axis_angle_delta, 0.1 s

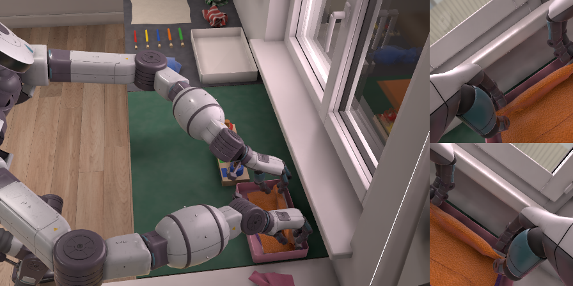R 1007 -309 57, 25 6 -97, 94 21 26, 20, tips 21 38 153, 30 79 155, 6 78 155. L 984 -112 57, 25 0 -97, -97 -1 -25, 20, tips 21 -38 153, 30 -78 155, 6 -78 154. Base. Camera 675 -1175 1287, 7 72 -69, 100 -6 4

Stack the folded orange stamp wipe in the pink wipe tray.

right position: 0.3 0.0 0.9; gripper: 2.0; thumb: 0.0 0.0 0.0; index: 0.0 0.0 0.0; middle: 0.0 0.0 0.0
left position: 0.3 0.0 0.9; gripper: 2.1; thumb: 0.0 0.0 0.0; index: 0.0 0.0 0.0; middle: 0.0 0.0 0.0
base: 0.0 0.0 0.0
